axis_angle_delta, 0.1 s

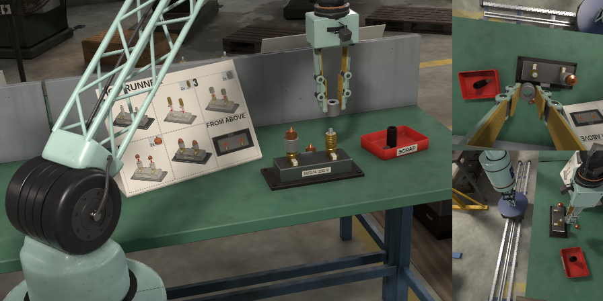R 620 -693 1044, 2 -1 -100, 4 100 -1, 37. Camera -969 -83 1691, 89 -17 -42, -22 -97 -7

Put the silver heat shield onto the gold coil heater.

position: -3.0 1.6 -0.8; rotation: 0.64 0.77 -0.06 1.3; gripper: 2.8
